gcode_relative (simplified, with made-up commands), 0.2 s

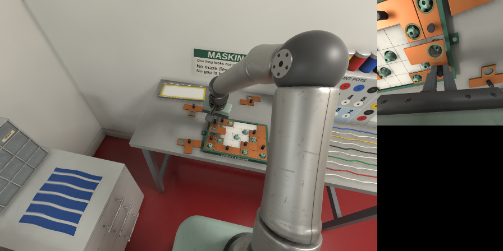R 546 162 62, 13 -2 -99, 16 99 0, 12. Camera 6 166 703, 60 13 -79, 22 -98 0

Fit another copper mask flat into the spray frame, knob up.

G91 G1 X-1.1 Y0.1 Z-1.0 A0.0 B0.0 C0.0 S0.0
